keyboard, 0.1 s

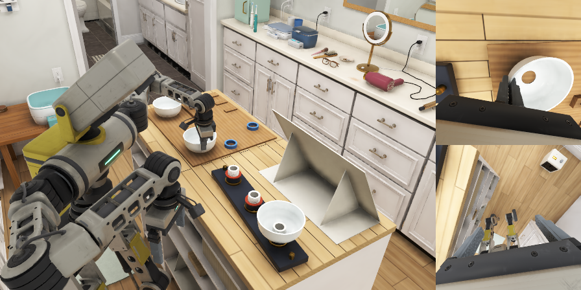R -114 670 611, 0 100 0, -33 0 -94, 110. L -58 823 1240, -4 99 14, -28 -15 95, 3. Base. Camera 881, 0 55 83, 100 0 0

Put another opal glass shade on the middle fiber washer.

L> d2 r11 s2 x3
